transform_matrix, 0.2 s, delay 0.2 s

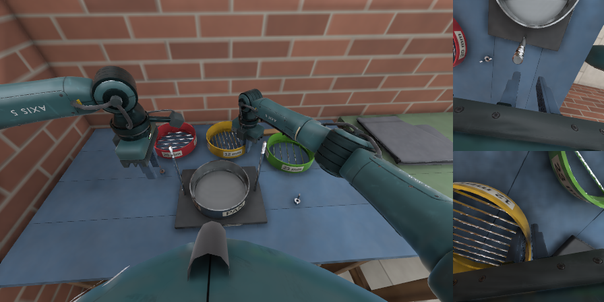R 602 -115 33, -1 0 -100, -71 -70 0, 11. L 399 159 181, 0 0 -100, -100 1 0, 28. Base. Head -4 46. Camera 110 -6 531, 69 -5 -72, -7 -100 0
right matrix: 0.701 -0.713 -0.008 0.602 -0.713 -0.701 0.003 -0.115 -0.008 0.004 -1.000 0.033; gripper: 0.011
left matrix: -0.009 -1.000 -0.001 0.399 -1.000 0.009 0.005 0.159 -0.005 0.001 -1.000 0.181; gripper: 0.028
base: 0.000 0.000 0.000
head: -0.070 0.801

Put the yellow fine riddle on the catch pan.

right matrix: 0.701 -0.713 -0.008 0.602 -0.713 -0.701 0.003 -0.115 -0.008 0.004 -1.000 0.036; gripper: 0.000
head: -0.068 0.801
